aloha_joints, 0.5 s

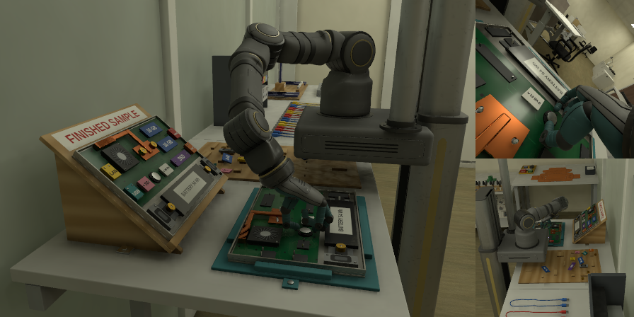R joints -34 82 59 74 -31 63 -98, 124 437 779, 0 -2 -100, -100 -1 0, 12, tips 15 22 91, 15 56 92, 6 37 55. Torso joints 557. Base. Camera 91 1098 1124, 22 -93 -30, -97 -23 -1
[-0.598, 1.434, 1.037, 1.295, -0.535, 1.106, -1.704, 0.15, 0.015, 0.022, 0.091, 0.015, 0.056, 0.092, 0.006, 0.037, 0.055, 0.557, 0.000, 0.000, 0.000]

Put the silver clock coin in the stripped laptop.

[-0.591, 1.416, 1.046, 1.307, -0.536, 1.099, -1.704, 0.14, 0.014, 0.023, 0.091, 0.014, 0.057, 0.092, 0.006, 0.037, 0.061, 0.557, 0.000, 0.000, 0.000]
